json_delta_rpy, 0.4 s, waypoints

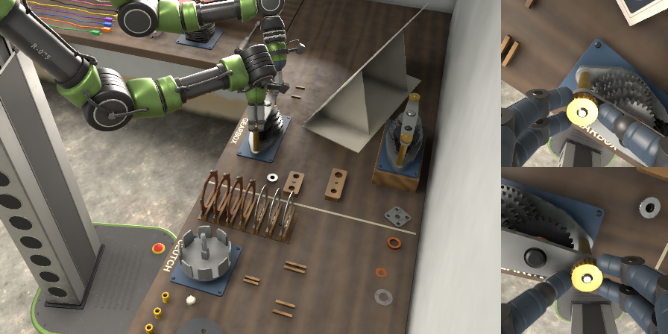R 519 93 944, 0 -3 -100, 14 -99 3, 19, tips 0 -18 145, 12 19 146, -12 17 147. L 560 250 943, -1 3 -100, 32 -95 -3, 19, tips 0 19 145, 12 -18 147, -12 -18 146. Base. Camera 609 -948 1863, -7 69 -72, 100 9 -1

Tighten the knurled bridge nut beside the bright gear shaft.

{"right": {"position": {"x": 0.6, "y": 1.1, "z": -0.1}, "rotation": {"roll": 0.6, "pitch": -0.3, "yaw": -27.6}, "grip": 0.03, "thumb": {"thumb_x": 0.0, "thumb_y": 10.8, "thumb_z": -4.0}, "index": {"index_x": 0.0, "index_y": -9.5, "index_z": -3.1}, "middle": {"middle_x": 0.0, "middle_y": -11.0, "middle_z": -4.0}}, "left": {"position": {"x": 0.2, "y": -1.4, "z": -0.1}, "rotation": {"roll": -0.4, "pitch": -0.2, "yaw": -27.6}, "grip": 0.04, "thumb": {"thumb_x": 0.0, "thumb_y": -10.4, "thumb_z": -3.5}, "index": {"index_x": 0.0, "index_y": 11.5, "index_z": -3.5}, "middle": {"middle_x": 0.0, "middle_y": 10.9, "middle_z": -3.7}}}
